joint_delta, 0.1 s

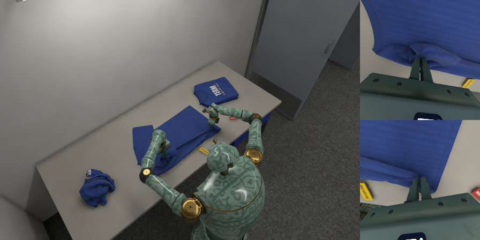R joints 100 58 -90 90 -125 105 153, 553 -362 855, 0 0 -100, 44 -90 0, 8. L joints 103 17 -91 72 136 -116 94, 569 89 879, -17 0 -99, 2 -100 -1, 5. Torso joints 217. Base. Camera -203 517 2342, 51 -38 -77, -62 -78 -3

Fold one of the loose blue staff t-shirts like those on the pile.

R518518501530498524500501 L536528497563529494539498 B500500500
